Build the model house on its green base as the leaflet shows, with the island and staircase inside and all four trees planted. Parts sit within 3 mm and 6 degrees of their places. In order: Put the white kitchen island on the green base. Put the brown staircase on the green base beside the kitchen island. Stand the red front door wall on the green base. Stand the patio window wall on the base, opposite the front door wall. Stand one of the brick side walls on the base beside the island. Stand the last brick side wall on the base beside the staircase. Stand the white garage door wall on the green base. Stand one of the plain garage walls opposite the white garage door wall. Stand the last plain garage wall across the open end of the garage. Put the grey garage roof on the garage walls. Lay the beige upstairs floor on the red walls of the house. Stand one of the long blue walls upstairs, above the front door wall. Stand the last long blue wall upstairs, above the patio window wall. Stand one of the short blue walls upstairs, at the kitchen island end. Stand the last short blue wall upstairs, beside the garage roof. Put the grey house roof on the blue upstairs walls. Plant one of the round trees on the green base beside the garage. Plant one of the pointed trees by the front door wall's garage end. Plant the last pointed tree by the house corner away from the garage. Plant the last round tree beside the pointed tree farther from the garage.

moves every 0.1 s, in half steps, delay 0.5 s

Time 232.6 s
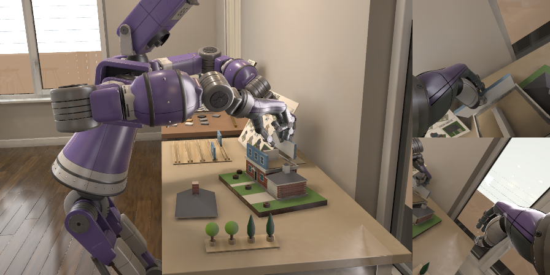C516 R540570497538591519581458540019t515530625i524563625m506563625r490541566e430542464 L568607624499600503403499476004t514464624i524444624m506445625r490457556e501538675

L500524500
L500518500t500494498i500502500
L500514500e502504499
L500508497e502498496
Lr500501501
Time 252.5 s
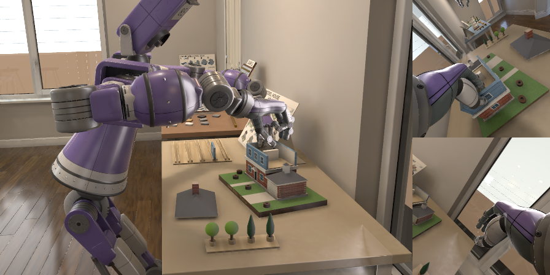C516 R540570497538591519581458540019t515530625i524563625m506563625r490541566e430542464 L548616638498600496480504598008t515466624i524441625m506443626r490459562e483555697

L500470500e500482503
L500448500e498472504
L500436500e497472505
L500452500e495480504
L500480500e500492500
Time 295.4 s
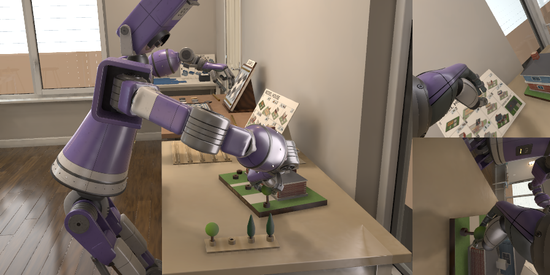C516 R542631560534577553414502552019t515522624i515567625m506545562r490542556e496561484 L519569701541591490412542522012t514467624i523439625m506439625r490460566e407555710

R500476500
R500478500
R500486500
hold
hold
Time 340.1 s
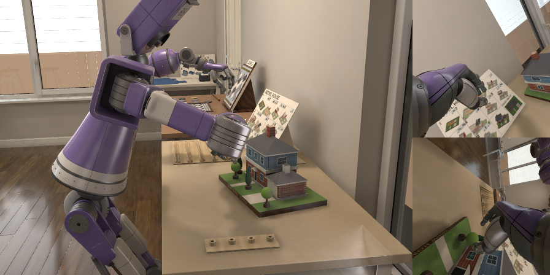C516 R516623618550577540437500578031t515515624i515579625m506543574r490540566e511572509 L519569701541591490412542522012t514467624i523439625m506439625r490460566e407554710

R520454401501542520500
R521450393502546522500
R524450393505546522500
R524452393506544521500
R524452393508544519500
R523450391510544518500
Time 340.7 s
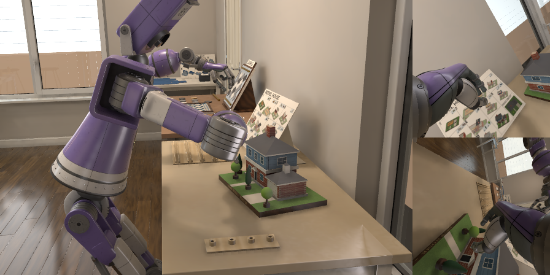C516 R518619607550581532450496587031t515515624i515579625m506543574r490540566e505570498 L519569701541591490412542522012t514467624i523439625m506439625r490460566e407554710

R524450390512544518500
R523452391514544517500
R523452389514544514500
R523452391514542511500
R524452390517542512500
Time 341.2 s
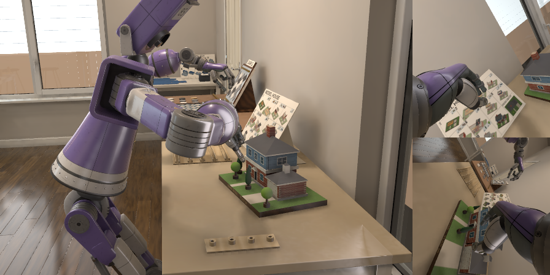C516 R524605577543589516493485599031t515515624i515579625m506543574r490540566e484559475 L519569701541591490412542522012t514467624i523439625m506439625r490460566e407554710

R523452389519542510500e417482493
R521452390518540509500
R522452387518542506500
R523452386519542505500
R521454393520540502500
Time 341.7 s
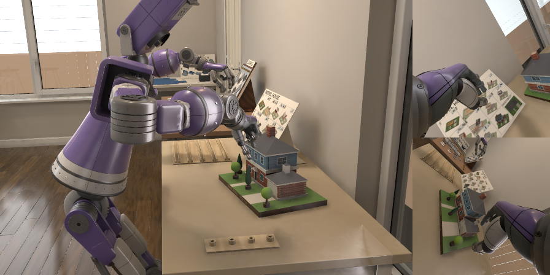C516 R530590543535593513540473588031t515515624i515579625m506543574r490540566e451546463 L519569701541591490412542522012t514467624i523439625m506439625r490460566e407554710

R519456397518536500500e465500505
R516464415514530499500e474506503
R510474440510522500500
R506488469504512499500
R502498490
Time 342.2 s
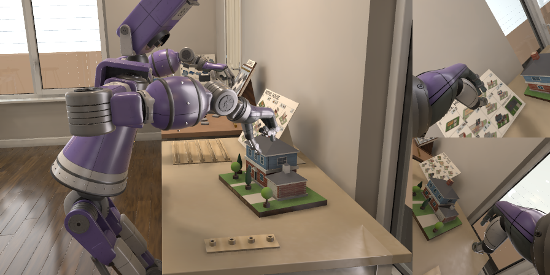C516 R536578516534593516569464563031t515515624i515579625m506543574r490540566e437543463 L519569701541591490412542522012t514467624i523439625m506439625r490460566e407555710

hold
R500500500
Rt500497501i500503500 Lt501503500i500497500m500498500
Rt500491501i500508500 Lt501509500i500492500m500492500
Rt500486500i500513500 Lt500514500i500487500m500487500
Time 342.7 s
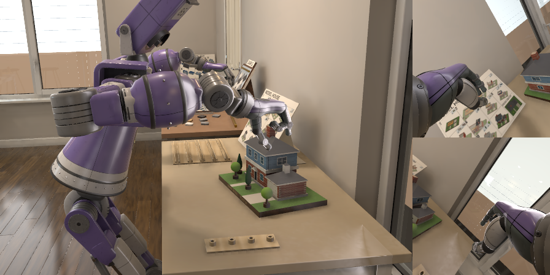C516 R540570496538590519581457540031t515515624i515579625m506543574r490540566e430544464 L519569701541591490412542522012t514467624i523439625m506439625r490460566e407554710

Rt500484500i500516500 Lt500517500i500484500m500483500
Rt500483499i500513500 Lt500518500i500482500m500483500
Rt501486498i501512498 Lt500518500i500482500m500482500
Ri501508498 Lt500518500i500483500m500483500
Lt500516500i500483500m500483500
Lt500515498m500485500
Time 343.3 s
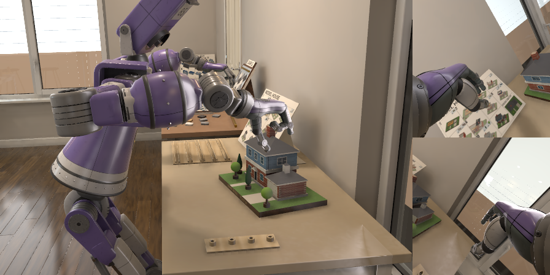C516 R540570496538590519581457540043t515507625i515587626m506543574r490540566e430544464 L519569701541591490412542522028t515475625i523432625m506432625r490460566e407554710

hold
Li500496499
hold
hold
hold
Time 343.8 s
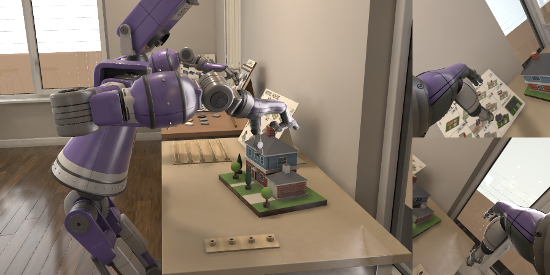C516 R540570496538590519581457540071t515488623i516605624m506543574r490540566e430544464 L519569701541591490412542522090t515505625i524400626m507401626r490460566e407554710

hold
hold
hold
hold
hold
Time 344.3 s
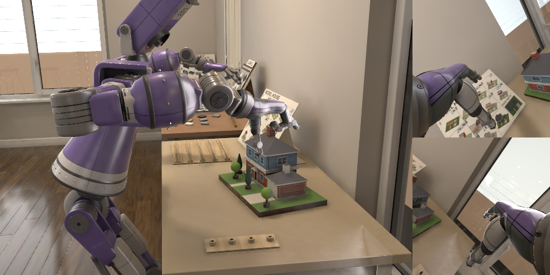C516 R540570496538590519581457540072t515488623i516606624m506543574r490540566e430544464 L519569701541591490412542522096t515512623i524394624m507394626r490460566e407554710

hold
hold
hold
hold
hold
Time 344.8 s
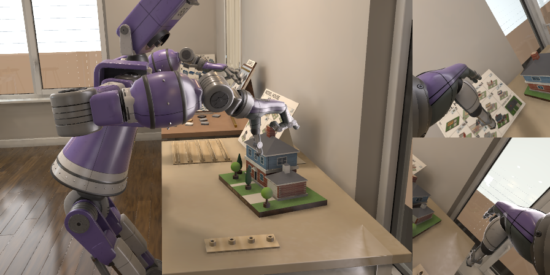C516 R540570496538590519581457540072t515488623i516606624m506543574r490540566e430544464 L519569701541591490412542522096t515512623i524394624m507394626r490460566e407554710

hold
hold
hold
hold
hold
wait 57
done
